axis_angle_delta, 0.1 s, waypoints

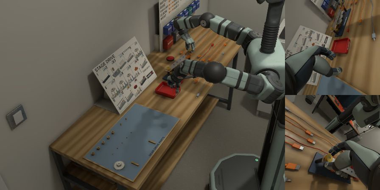R 410 -504 99, 0 0 -100, -66 75 0, 30, tips 13 18 104, 20 60 105, 5 61 106, -8 34 55. L 495 -21 137, 0 0 -100, -46 89 0, 36, tips 13 -15 104, 20 -63 105, 6 -64 105, -9 -34 56. Base. Camera 450 1387 1203, 12 -78 -62, -99 -11 -7

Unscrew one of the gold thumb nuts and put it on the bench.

right position: -0.1 0.0 0.0; rotation: 0.11 -0.12 0.99 1.3; gripper: 2.0; thumb: 0.0 0.5 0.0; index: 0.0 -0.5 0.0; middle: 0.0 -0.6 0.0; ring: 0.0 0.0 0.0
left position: 0.0 0.0 0.0; rotation: 0.06 0.34 0.94 0.6; gripper: 3.6; thumb: 0.0 0.0 0.0; index: 0.0 0.0 0.0; middle: 0.0 0.0 0.0; ring: 0.0 0.0 0.0
base: 0.0 0.0 0.0
